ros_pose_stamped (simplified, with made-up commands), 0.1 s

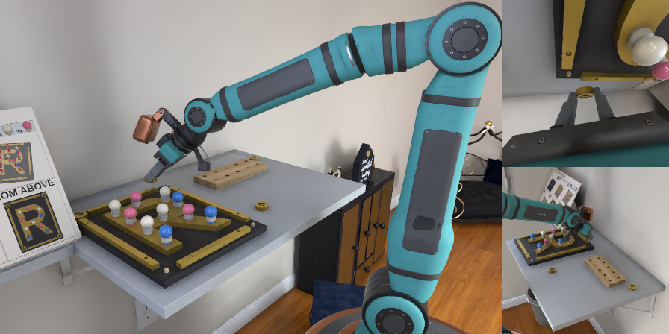R 669 143 63, 64 20 -74, -28 96 1, 32. Camera -68 849 437, 50 -80 -33, -85 -53 1
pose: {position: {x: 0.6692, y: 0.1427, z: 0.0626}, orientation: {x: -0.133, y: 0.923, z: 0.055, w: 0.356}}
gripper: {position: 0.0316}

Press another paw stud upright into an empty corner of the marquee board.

pose: {position: {x: 0.6477, y: 0.1167, z: 0.0583}, orientation: {x: -0.106, y: 0.928, z: 0.042, w: 0.355}}
gripper: {position: 0.0217}
